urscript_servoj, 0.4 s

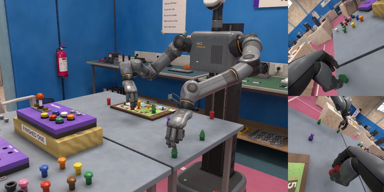R joints 16 42 -13 109 64 -74 -24, 560 -226 94, 2 2 -100, 60 80 2, 15, tips 17 29 123, 25 59 124, 6 61 125, -13 40 61. L joints 66 37 -78 58 48 -47 64, 781 197 67, 3 -1 -100, -98 -18 -2, 35, tips 17 -21 124, 26 -72 125, 6 -72 125, -13 -40 67. Torso joints 644. Base. Camera 1618 742 511, -74 -62 -25, -64 77 0
servoj([0.2748, 0.7398, -0.2193, 1.9015, 1.1114, -1.2975, -0.4268]) # right
rq_move(215) # right
set_thumb([0.017, 0.029, 0.123]) # right
set_index([0.025, 0.059, 0.124]) # right
set_middle([0.006, 0.061, 0.125]) # right
set_ring([-0.013, 0.040, 0.061]) # right
servoj([1.1582, 0.6420, -1.3591, 1.0125, 0.8346, -0.8288, 1.1147]) # left
rq_move(163) # left
set_thumb([0.017, -0.021, 0.124]) # left
set_index([0.026, -0.072, 0.125]) # left
set_middle([0.006, -0.072, 0.125]) # left
set_ring([-0.013, -0.040, 0.067]) # left
set_torso([0.644])
set_base([0.000, 0.000, 0.0000])

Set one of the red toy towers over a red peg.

servoj([-0.0550, 0.8264, 0.0008, 2.1486, 1.2039, -1.3174, -0.4886]) # right
rq_move(253) # right
set_thumb([0.017, 0.040, 0.120]) # right
set_index([0.025, 0.054, 0.123]) # right
set_middle([0.006, 0.055, 0.122]) # right
set_ring([-0.013, 0.041, 0.058]) # right
servoj([1.1574, 0.6415, -1.3598, 1.0117, 0.8327, -0.8279, 1.1160]) # left
set_middle([0.006, -0.073, 0.125]) # left
set_ring([-0.013, -0.040, 0.066]) # left
set_base([0.000, 0.000, -0.0001])
